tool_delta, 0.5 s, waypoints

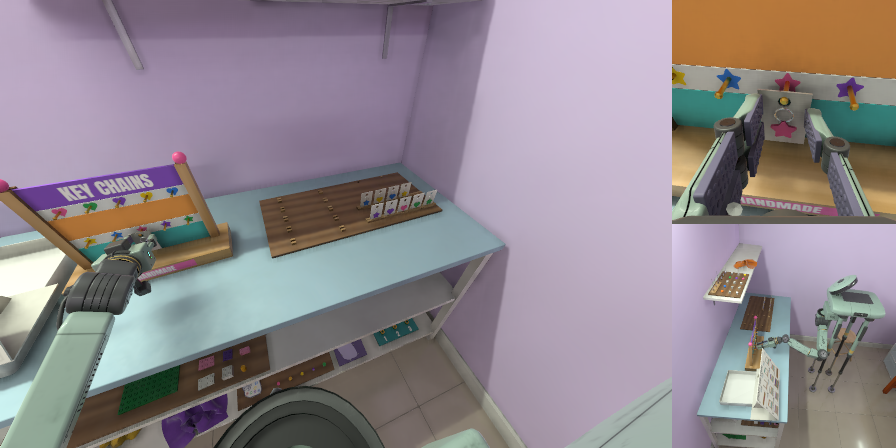R -516 431 411, -47 34 82, 87 0 49, 36. Base. Head -21 42. Camera 546, 0 66 75, 100 0 0

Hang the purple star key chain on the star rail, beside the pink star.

R504501511500500500500 B500500500 E501500
